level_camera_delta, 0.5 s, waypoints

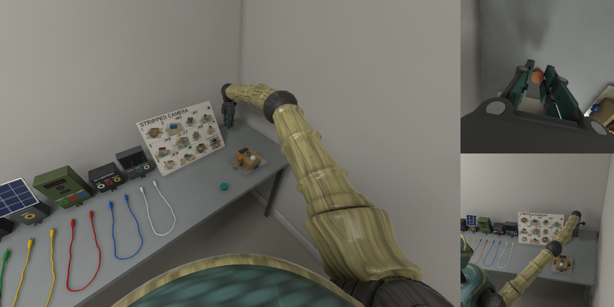R -10 570 939, 1 100 0, 60 0 -80, 22. Base. Head -14 42. Camera 651, 0 67 74, 100 0 0

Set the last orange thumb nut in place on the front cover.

R550456422499472500489 B500500500
